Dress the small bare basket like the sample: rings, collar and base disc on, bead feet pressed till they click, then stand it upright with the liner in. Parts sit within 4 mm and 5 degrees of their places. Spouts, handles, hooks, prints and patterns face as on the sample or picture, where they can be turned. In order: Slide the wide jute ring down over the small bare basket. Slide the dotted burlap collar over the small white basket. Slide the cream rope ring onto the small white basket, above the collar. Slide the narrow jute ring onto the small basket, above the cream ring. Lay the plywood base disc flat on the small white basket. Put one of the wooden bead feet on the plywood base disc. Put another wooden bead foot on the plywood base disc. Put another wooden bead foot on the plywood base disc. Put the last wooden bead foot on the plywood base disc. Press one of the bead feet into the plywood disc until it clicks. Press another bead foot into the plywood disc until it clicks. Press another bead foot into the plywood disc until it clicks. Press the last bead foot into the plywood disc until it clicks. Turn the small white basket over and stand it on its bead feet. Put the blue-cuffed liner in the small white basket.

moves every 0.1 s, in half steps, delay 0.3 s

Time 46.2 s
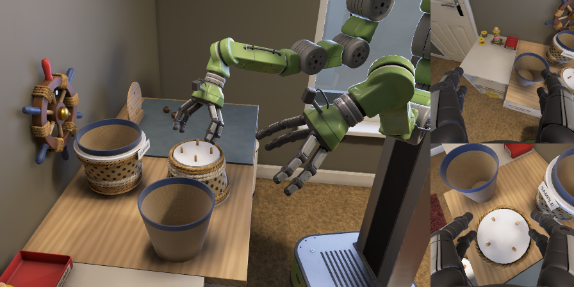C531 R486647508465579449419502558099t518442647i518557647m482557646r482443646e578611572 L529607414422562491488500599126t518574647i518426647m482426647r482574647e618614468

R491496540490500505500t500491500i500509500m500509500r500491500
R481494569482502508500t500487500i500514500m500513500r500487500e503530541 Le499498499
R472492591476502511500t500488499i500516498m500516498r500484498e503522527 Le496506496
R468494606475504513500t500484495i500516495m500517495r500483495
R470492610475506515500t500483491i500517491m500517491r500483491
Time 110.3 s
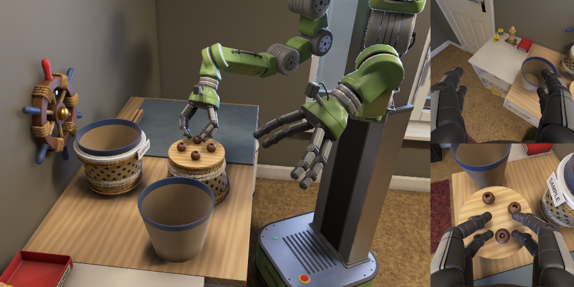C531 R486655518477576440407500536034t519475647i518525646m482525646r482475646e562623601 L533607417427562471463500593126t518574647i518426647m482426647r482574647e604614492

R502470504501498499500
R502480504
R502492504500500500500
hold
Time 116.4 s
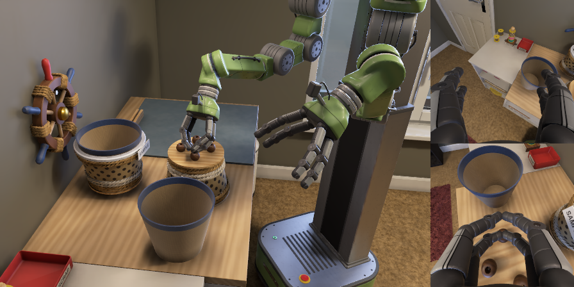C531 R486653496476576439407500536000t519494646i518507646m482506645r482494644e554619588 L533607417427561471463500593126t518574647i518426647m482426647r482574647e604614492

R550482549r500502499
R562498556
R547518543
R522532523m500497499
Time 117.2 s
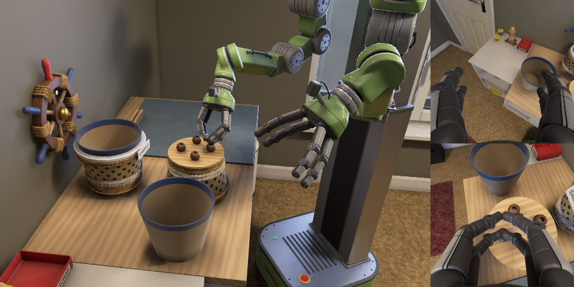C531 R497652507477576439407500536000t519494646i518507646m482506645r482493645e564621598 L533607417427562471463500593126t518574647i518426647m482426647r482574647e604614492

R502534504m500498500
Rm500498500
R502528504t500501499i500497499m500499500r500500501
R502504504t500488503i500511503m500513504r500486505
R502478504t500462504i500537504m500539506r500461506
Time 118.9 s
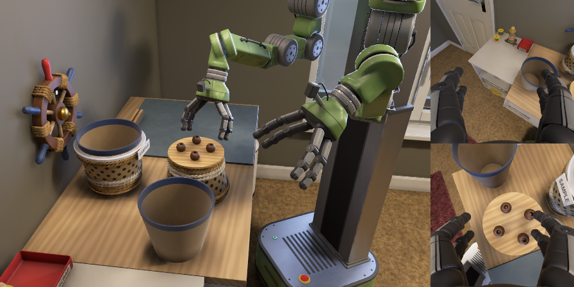C531 R493646508481590460413503549106t519439646i518561647m482561647r482439647e557611589 L532607417427562471463500593126t518574647i518426647m482426647r482574647e604614492

R485504505526518483500t500501500
R485504505525518485500
R486502504523518486500
R486502504521516486500
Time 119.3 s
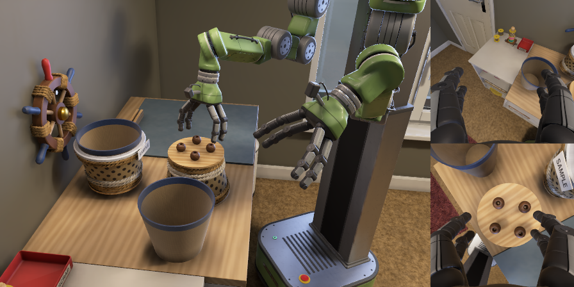C531 R490647509489597480421504561105t519440647i518561647m482560647r482439647e549602580 L533607417427562471463500593126t518574647i518426647m482426647r482574647e604614492

R490500505515512489500
R496500504508508494500
R499500504504504498500
hold
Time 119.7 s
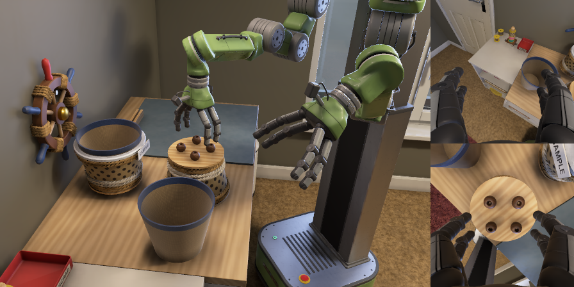C531 R487648510498600497429501571104t519440646i518561647m482560647r482440647e541593570 L532607417427562471463500593126t518574647i518426647m482426647r482574647e604614492

hold
hold
R501512501t500502500i500498500m500497500r500503500
R500528500500498500500t500504500i500496500m500495500r500505500
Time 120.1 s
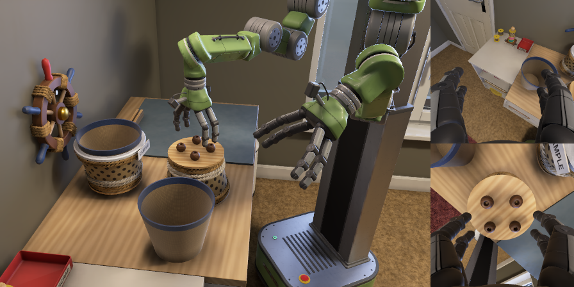C531 R487648510500600500431500573104t519440646i518561647m482560647r482440647e539591568 L533607417427562471463500593126t518574647i518426647m482426647r482574647e604614492

R500546503t500504500i500496500m500495500r500505500
R500552503t500502501i500495501m500495501r500505501
R502542504t500514501i500477500m500477500r500523500
R503526503497500500500t500501500i500499500m500499500r500501500
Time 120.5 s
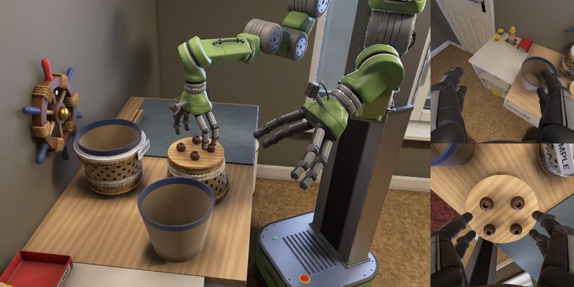C531 R487652510500600501431500572099t519443646i518558647m482557647r482443647e539593567 L533607417427562471463500593126t518574647i518426647m482426647r482574647e604614492

R503512503t500508500i500487500m500488500r500512500
Rt500495499i500508499m500511499r500489499
R500500503i500508499m500510499r500489499
Rt500494499i500510498m500512498r500487498
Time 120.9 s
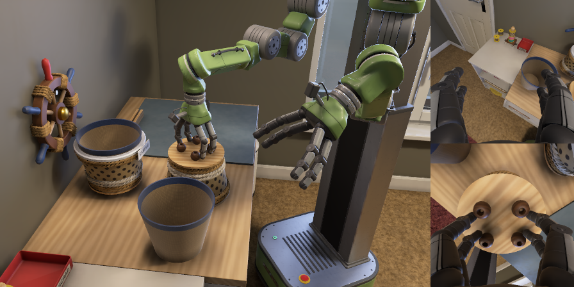C531 R487660510500600500431500572086t518449647i518550647m482548647r482452647e539597568 L533607417427562471463500593126t518574647i518426647m482426647r482574647e604614492

Rt500505500i500500499m500500499r500500499 Lt500498500i500502500m500502500r500498500
Rt500512500i500491500m500490500r500510500 Lt500493500i500507500m500507500r500493500
R503500503t500515501i500486501m500486501r500514501 Lt500488500i500512500m500512500r500488500
R503502503501500501500t500498500i500487500m500487500r500513500 Lt500489500i500511500m500511500r500489500
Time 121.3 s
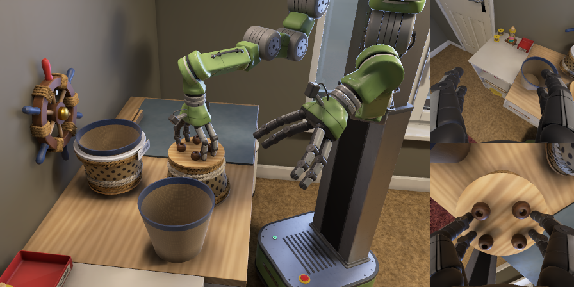C531 R487661510500600500430500572096t518445646i518557646m482557646r482442646e539598568 L532607417427562471463500593126t518574647i518426647m482426647r482574647e604614492

R501502501t500493500i500499500m500499500r500512500 Lt500492500i500511500m500511500r500489500
Rt500499500i500494500m500495500r500504500 Lt500494500i500511500m500511500r500489500
R502498504t500510500i500483500m500484499r500515499 Lt500495500i500511500m500511500r500489500
R502498504500500500500t500519499i500471497m500472496r500526496 Lt500495500i500511500m500511500r500489500
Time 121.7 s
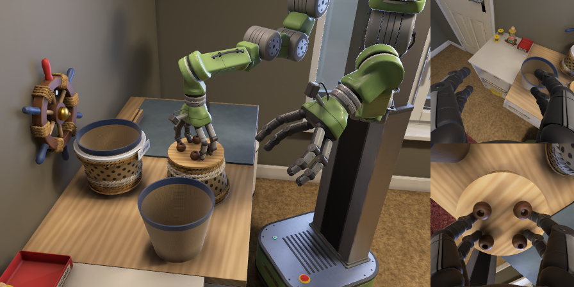C531 R487661510500600500430500572083t518450647i518549646m482546646r482454646e539598568 L533607417427562471463500593106t518561647i518439647m482439647r482561647e604614492

R502496504t500521498i500468495m500470494r500530494 Lt500493500i500511500m500511500r500489500
R502486504t500524497i500463493m500472494r500531493 L500496508501500501500t500492500i500511500m500511500r500489500
R502472504t501528496m500475494r500528493 L497496516506502503500t500491500i500511500m500511500r500489500
R500444506496500499500t501526497r500526494 L489498527511504502500t500491500i500510500m500510500r500490500
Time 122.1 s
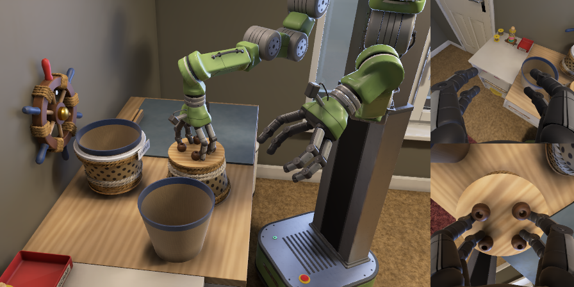C531 R486661510500600500431500572081t518450647i518547646m482538646r482461646e538598567 L532607417427562471463500593085t518554647i518453647m482453647r482547647e604614492

R499420510491500498500r500524494 L483498539517506505500t500491500i500505500m500505500r500495500
R494420522480500495500 L476498551524508506500t500491500i500504500m500504500r500496500
R489434533470500492500 L470500559530508508500t500499499i500503499m500503499r500497499
R485454540464500489500 L469500564532508510500t500494498i500513497m500513497r500487497
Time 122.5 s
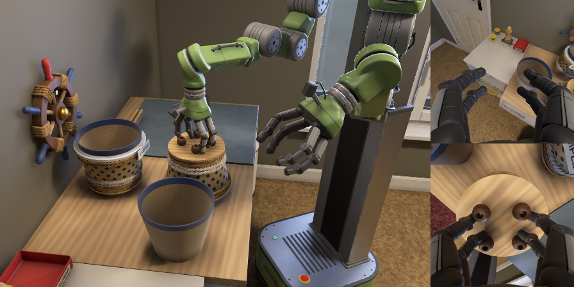C531 R486654510500600498431501572080t517452646i518547646m482536646r482465646e539595568 L530607420425562476465494593061t518542647i518465647m482465647r482535647e604613492

R485468540463500488500t502526497 L469500564532510510500t500496500i500501500m500501500r500499500
R486478539461500489500i499463493m499479495r499522495 L469500561531510507500t500496501
R487482535461500489500i499463493m499479495r499522495 L470500557531510507500t500498501
R487486535461500489500i499463493m499480495r499522495 L472500558532510510500
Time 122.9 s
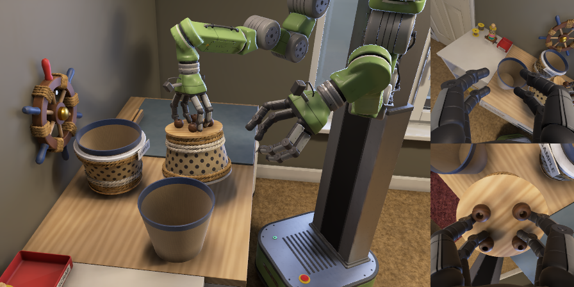C531 R484642516507597477431521569080t517452646i518548646m482534646r482466646e539593578 L524607433420560493471472592046t518535646i518473645m482473645r482527645e604612494

R489486536463500488500i499462493m499480495r499521495 L472502558532510510500
R489488536463500488500i499462493m499481495r499521495 L472502558532510510500r500501500
R489488536461500489500i499462493m499481496r499520495 L470500559532510510500
R487488535461500489500i499462493m499481496r499520495 L470500559533510508500
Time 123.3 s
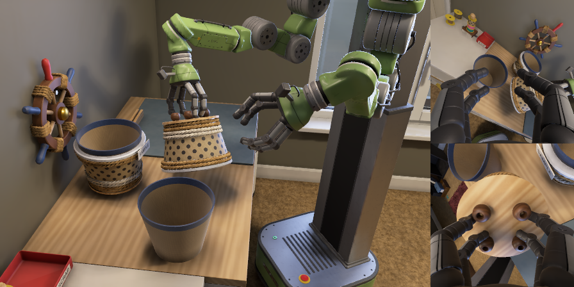C531 R481639522514586451434545560080t517452647i518548646m482533646r482467646e538597590 L517608445417554513480450584047t518532647i518469647m482469647r482531647e603611495

R487488535461500489500i499462493m499481496r499519495 L472502558533510508500
R487490535461500489500i499462493m499482496r499519495 L472502558532510510500
R489490533461500489500i499462493m499482496r499519496 L470502559532510510500
R489490533463500488500i499462493m499482496r499518496 L470500559532510510500
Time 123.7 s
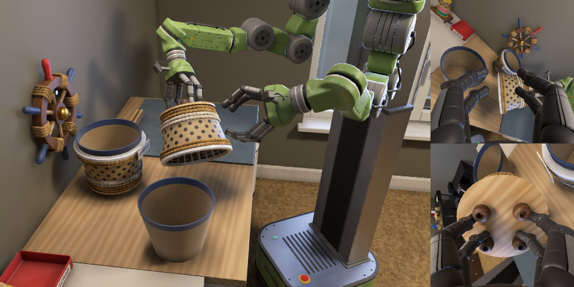C531 R478636528521568430439565544080t517452647i518548646m482532646r482468646e538600599 L510608458415544530489430571047t518532647i518469647m482469647r482532647e602612497

R489490533463500488500i498462493m498483496r498518496 L470502559532510510500
R489490533461500489500i498462493m498483496r498517496 L469502561532510510500
R489490533461500489500i498462493m498483496r498517496 L469502561533510508500
R490488532461500489500i498462493m498483496r498517496 L470502559530508508500
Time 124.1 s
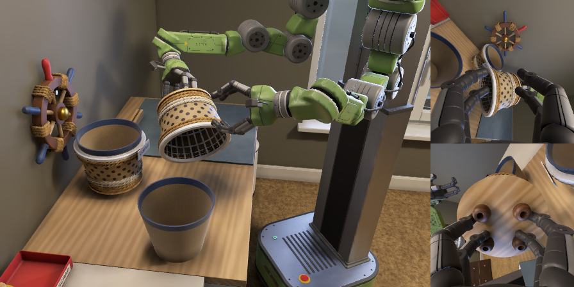C531 R475634534526544414445580524081t517452647i518548646m482531646r482469646e535604605 L503608470416529545499415553047t518532647i518469647m482469647r482532647e601614500

R490488532463500490500i498462493m498484496r498516496 L473504557527508509500
R493492526470502492500i498462493m498484496r498516496 L479500543522506506500
R495492517478502494500i498462493m498484496r498516496 L487500529516504503500
R500494508i498462493m498484497r498516496 L497500516509502502500
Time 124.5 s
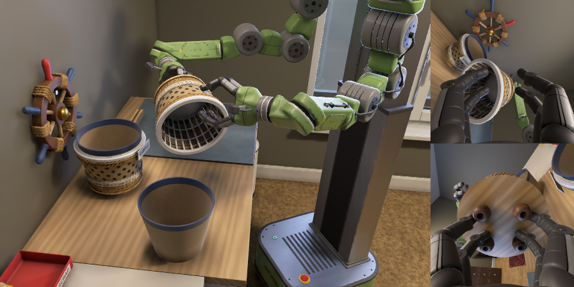C531 R473631541529517406452587501081t517452647i518549646m482531646r482470646e531608609 L495609483418513555507406533047t518532647i518469647m482469647r482532647e599617503

R503494503496500499500i498462493m498485497r498515496
Ri498462493m498485497r498515496
Ri498462493m498485497r498515496 L503498500
Ri498462493m498485497r498515496
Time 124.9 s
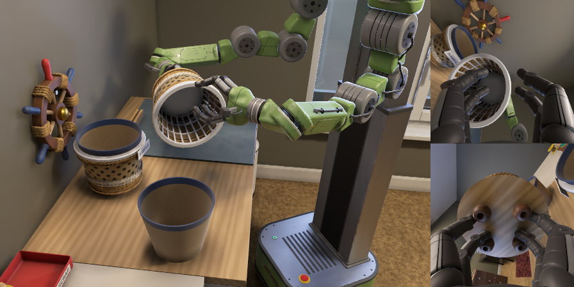C531 R471630544528505404455589491081t517452647i518549646m482530646r482471646e529611611 L492609488419505558510403523047t518532647i518469647m482469647r482532647e598619505

Ri498462493m497486497r497515496 L502496507t500495500i500505500m500505500r500495500
Ri497462493m497486497r497514496 L502494518500498503500
Ri497462493m497487497r497511497 L503492538t500495500i500505500m500505500r500495500
Ri497462493m497487497r497510498 L501492561499498504500t500494500i500505500m500505500r500495500
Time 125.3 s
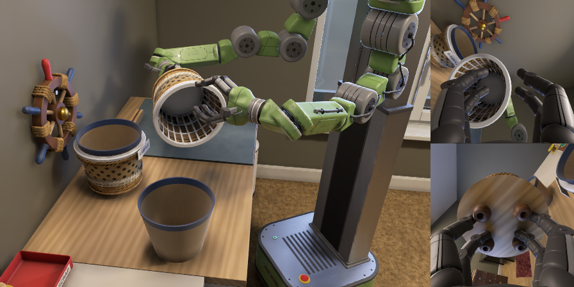C531 R471630544528505404455589491081t517452647i518549646m482529646r482472645e529611611 L493609488419505558510403523047t518532647i518469647m482469647r482532647e598619505

Ri497462493m497487497r497508498 L496496572t500495500i500505500m500505500r500495500
Ri497462493m497487497r497507498 L490502577500498503500t500497499i500504499m500504499r500496499
Ri497462493m497488497r497507498 L485504567t500491497i500513496m500513496r500487496
Rt502525497i497462493m497488498r497507498 L487504547t500499500i500501500m500501500r500499500
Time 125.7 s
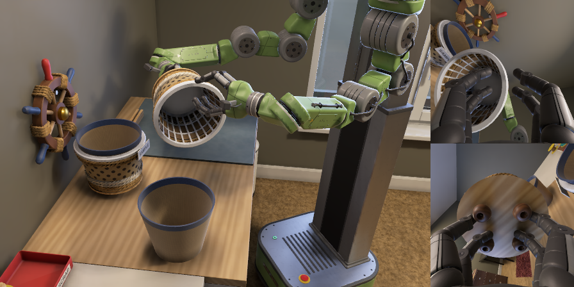C531 R471630544528505404455589491081t517452647i518549646m482528645r482475645e529611611 L492607498418503557512404523033t518524647i518475647m482475647r482525647e601620509

Ri497462493m497489498r497507498 L492504530
Ri497462493m497489498r497507498 L495502520
Ri497462493m497490498r497507498 L498500514
Ri497462493m497490498r497507498 Lt500501500
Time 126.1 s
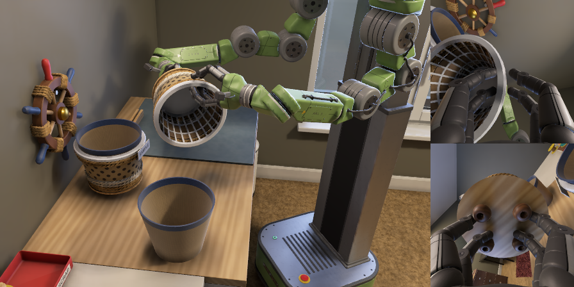C531 R471630544528504404455589491081t517452647i518549646m482527645r482475645e529611611 L488608510417503556513404524021t518519646i518482645m482482645r482519645e604622515

Ri497462493m496490498r496506499
Ri497462493m496491498r496506499 L504498501
Ri496462493m496491498r496506499
Ri496462493m496491498r496506498 Lt500496500i500504500m500504500r500496500
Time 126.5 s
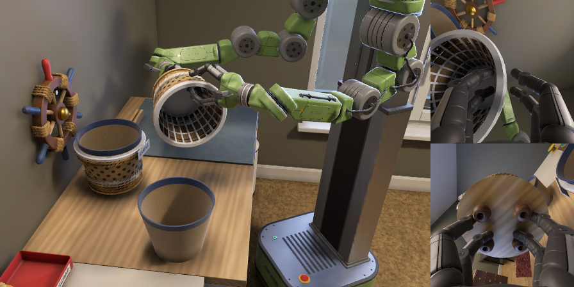C531 R471630544528505404455589491081t517452647i518549646m482527645r482476645e529611611 L488609512417503556513404523027t518522646i518479646m482479646r482522646e605622516

Ri496462493m496491498r496505498 L503500503501502499500t500495500
Ri496462493m496491498r496505498 Lt500495500i500504500m500504500r500496500
Rt503525497i496462493m496491498r496505499 L503500503t500495500i500504500m500504500r500496500
Ri496462493m496492498r496505499 L503500503t500495500i500504500m500504500r500496500
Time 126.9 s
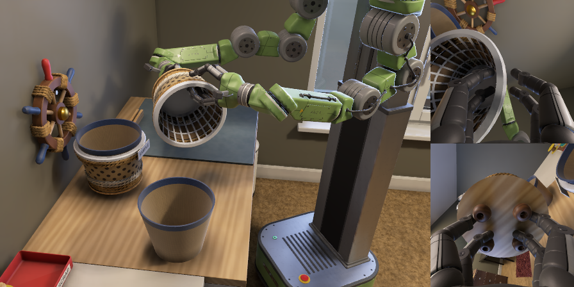C531 R471630544528505404455589491081t517452647i518549646m482526645r482476645e529611611 L488609512418503556513404523023t518520646i518480646m482480646r482520646e605622516

Ri496462493m496492498r496505499 L502498504t500495500i500504500m500504500r500496500
Ri496462492m496492498r496504498 L502498504t500495500i500505500m500505500r500496500
Ri496462493m496492499r496504499 Lt500501500i500504500m500504500r500496500e494532497
Ri496462493m496492499r496504499 L502500504i500499500m500505500r500495500
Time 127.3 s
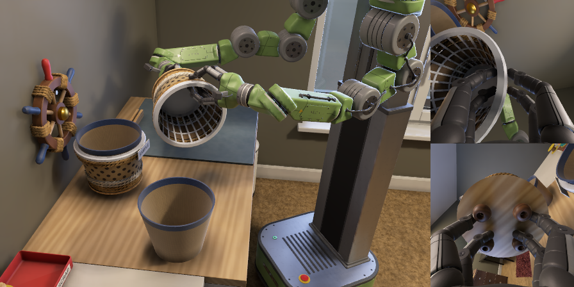C531 R471630544528505404455589491081t518452647i518549646m482526645r482477645e529611611 L488609513418503557512403523012t518514647i518485646m482485646r482516646e604622516

Ri496462493m496492498r496503499 Li500499500m500505500r500495500e494530497
Ri496462493m496492498r496503499 L502500504m500499500r500495500
Ri496462493m496493498r496503499 L503498503m500499500r500495500
Ri496462493m496493498r496503499 Lt500498499i500502499m500503499r500499499
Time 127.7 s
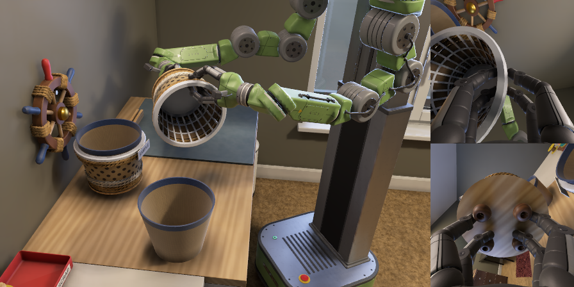C531 R471630544528504404455589491081t518452647i518549646m482526645r482477645e529611611 L487609514418503557512403523011t518514647i518487647m482489647r482511646e604624516

Ri496462493m496493499r496503499 Lt500492497i500511496m500512495r500491495
Ri496462493m496494499r496503500 Lt500486494i500520491m500522490r500481490
Ri496462493m496494499r496503500 Lt500480490i500526486m500529484r500473484
Ri496462493m496494499r496503500 Li500523487m500527485
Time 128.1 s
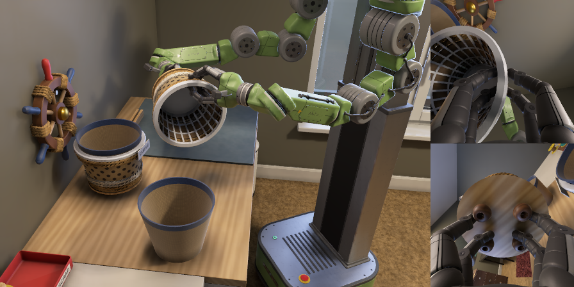C531 R471630544528504404455589491081t518452647i518549646m482525645r482477645e529611611 L487609514418503557512403523010t518514646i518487646m482490647r482508646e604626516

Ri496462493m496494499r495502499 Lm500525486
Ri496462493m495494499r495502499
Ri496462493m495494499r495502499
Rt501520498i497469496m497495499r497502500
R503498500499500499500t501508500i499488500m499498500r499501500
R504498501t500499500i500501500m500501500r500499500
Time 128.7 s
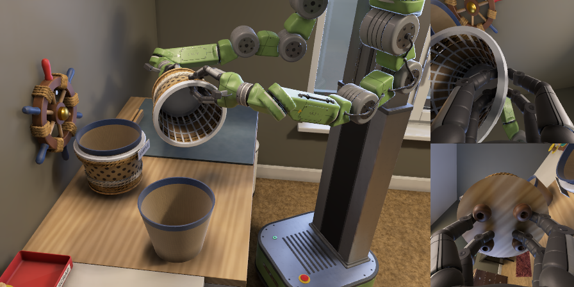C531 R471630544528504404455589491081t518452647i518549646m482525645r482478645e529611611 L487609514418504557512403523005t519512646i518491645m482493645r482506645e604626516

R503498503t500499500i500501500m500501500r500498500
R503498503t500498500i500501500m500502500r500497500
R502498504t500498500m500502500r500496500
R503498506t500495500i500503500m500507500r500492500
R502498510t501490500i500509501m500521501r500477501
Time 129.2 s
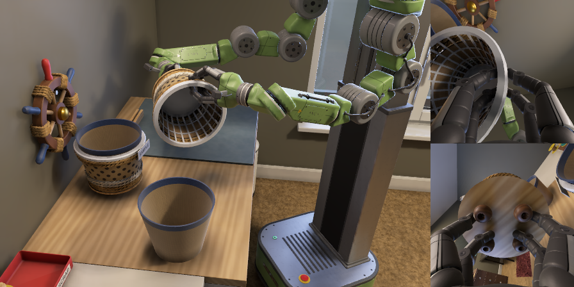C531 R471630544529504404455589490086t518451647i518553646m482527645r482478645e529611612 L487610514418504557512403523005t519512646i518491645m482493645r482505645e604626516

R499498516t501487500i500516500m500537500r500462500e500538506 Le499518499
R494498530m500535498r500457497
R491498549t500496500i500504500m500515499r500479499
R485494562t500501500i500497500m500501500r500498500 L503500506497500500500
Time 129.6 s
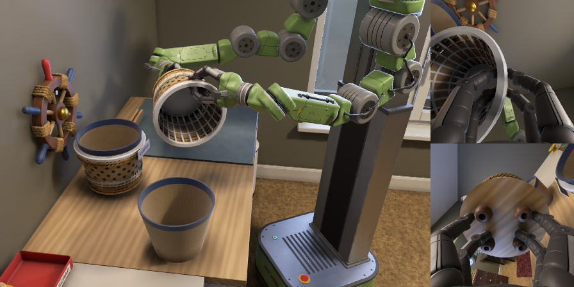C531 R471630546528504404455589490097t518444647i518557646m482535646r482468645e528611612 L487610514418504557512403523005t519512646i518491645m482492645r482505645e604626516

R485496567t500503500i500495500m500495501r500507502 L503504508490500499500i500524487m500527485r500476486
R486496560t500504500i500495500r500506501 L504512514481498497500
R490496547i500496500 L505518518473498494500
R496496529i500497500 L505522521467500492500
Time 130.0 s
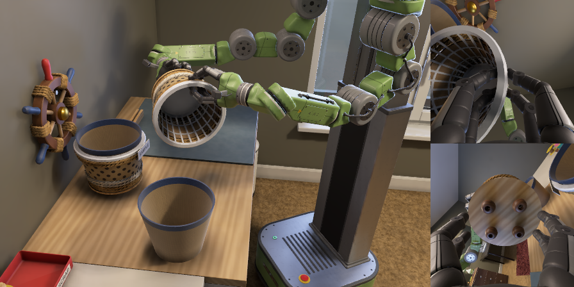C531 R468630555528504404455589490115t519436647i518567646m482563646r482434645e527614616 L487610514418505557511404524005t519512646i518491645m482492646r482505645e604626516

R499496516i500498500 L505520518466500490500
L507522520466500490500
L507520520464498492500i500525486
L504520520464498492500
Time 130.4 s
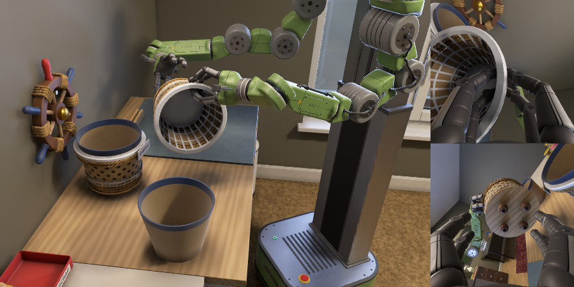C531 R465629565528503404455589490106t519440647i518561646m482560646r482440646e523611620 L487614518418520554506410543004t519511646i518491645m482492646r482505645e604625517

L504520520466500490500
L505520521466500490500
L505518521463500490500
L504518520463498490500
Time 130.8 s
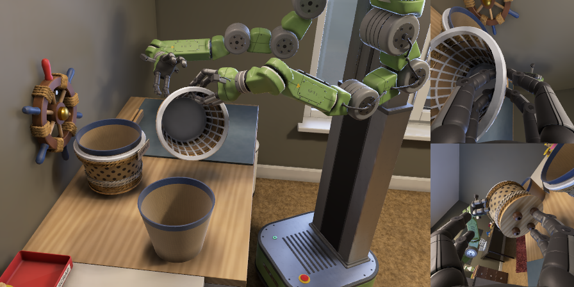C531 R465629566528504404455589490105t519440647i518561646m482560646r482440646e523611621 L488620522420540545499424565004t519511645i518491645m482492646r482505645e605624519

L504520520463498490500
L504520520464500492500
L505518521464500492500
L505518521463500490500
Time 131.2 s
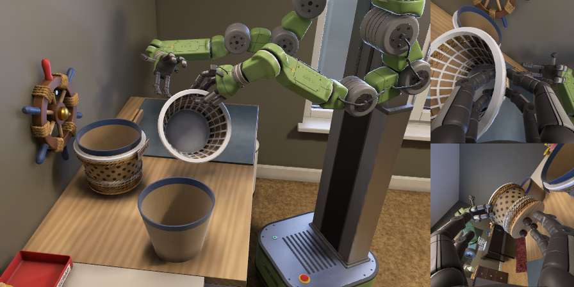C531 R465629566528504404455589490105t519440647i518561646m482560646r482440646e523611621 L488626526424557532493444583004t519511645i518491645m482492646r482505645e604622521

L505520521463498490500i500526485m500528484
L504522520463498490500
L504522520463500490500
L505522521463500490500
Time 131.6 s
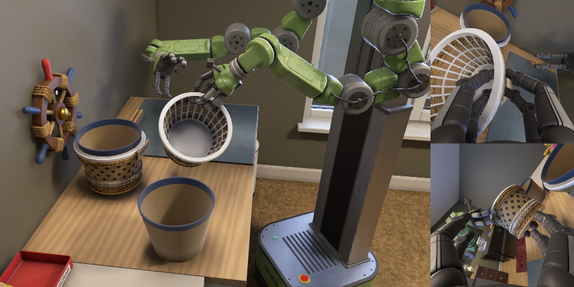C531 R465629566528504404455589490105t519440647i518561646m482560646r482440646e523611621 L488631530429569515490469594004t519510645i518490646m482492646r482505645e602621524

L505524521463500490500
L504528522463500490500
L504532522463498490500t500485492i500527484m500528483r500476486
L505540524463498490500
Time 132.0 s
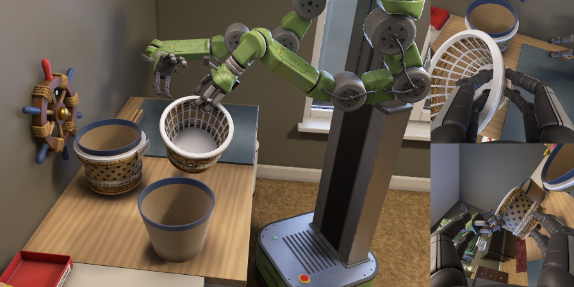C531 R465629566528504404455589490105t519440647i518561646m482560646r482440646e523611621 L488636534434575495488496599004t519510645i518490646m482492646r482505645e599621527

L507548522463500490500
L505562521466500490500
L504572517471500493500
L503562511480500495500
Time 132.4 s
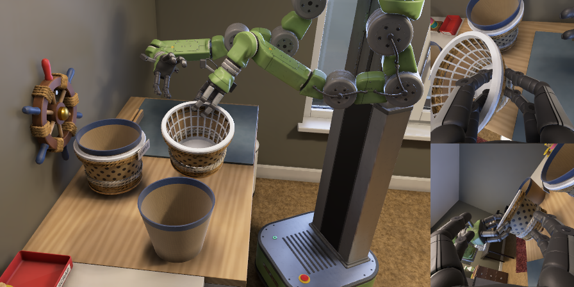C531 R465629566528504404455589490105t519440647i518561646m482560646r482440646e523611621 L488644538441576474487523597004t519510645i518490646m482492646r482506646e595622532

L504542504
L506526500
L506522497
L504516498t499486493
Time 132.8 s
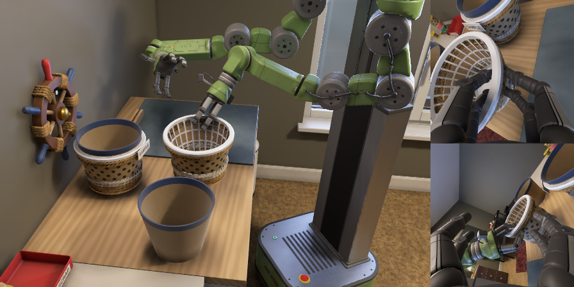C531 R464629566528504404455589490105t519440647i518561646m482560646r482440646e523611621 L489658541445573459489542590004t519509644i518489646m482493646r482506646e593625536

L503514500
L503508500
hold
hold
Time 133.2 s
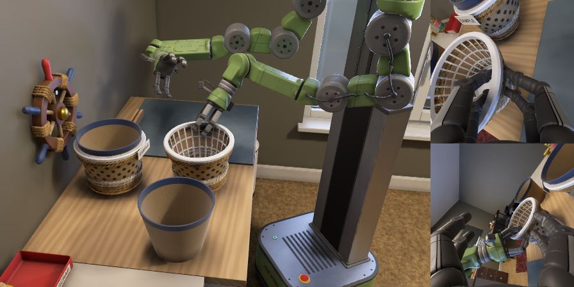C531 R465629566528504404455589490105t519440647i518561646m482560646r482440646e523611621 L489664541445573459489543590004t519509644i518489646m482493646r482507646e594627536

L503500497
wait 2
R504498498
R506498497 L504500496t500486494i501528483
hold
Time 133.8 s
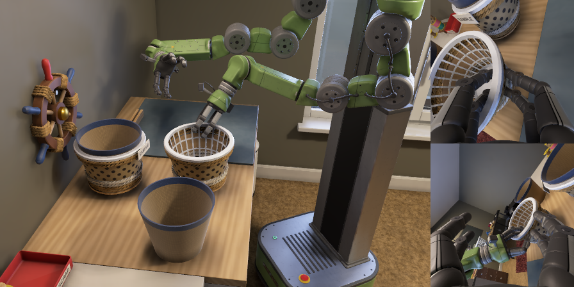C531 R465629566528504404455589490105t519440647i518561646m482560646r482440646e523611621 L489665541445573459489543590004t519510645i518490646m482493646r482506646e594627536

hold
hold
Rt500504499i500494500m500494500r500506500 Lt500492497i500516492m500516492r500486493
Rt500510499i500489500m500488500r500512500 L503500497t500499500i500502500m500502500r500498500
Rt500510500i500487500m500487500r500513500 L503502497t500501500i500499500m500499500r500501500
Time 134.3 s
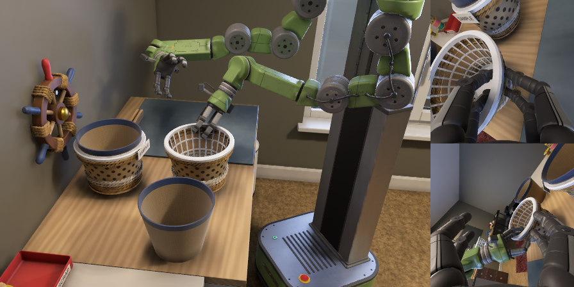C531 R465629565528504404455589490105t519440647i518561646m482560646r482440646e523611620 L489665541445573459489543590004t519510645i518490646m482493646r482506646e594628536

Rt500508500i500487500m500487500r500513500 Lt500502500i500499500m500499500r500501500
Rt500505500i500487500m500488500r500512500 L501502499t500502499i500499499m500498499r500502499
Rt500505500i500495500m500495500r500506500 L501502499t500502499i500498499m500498499
Rt500506500i500495500m500496500r500505500 L501502499t500509500i500491500m500488499r500512500
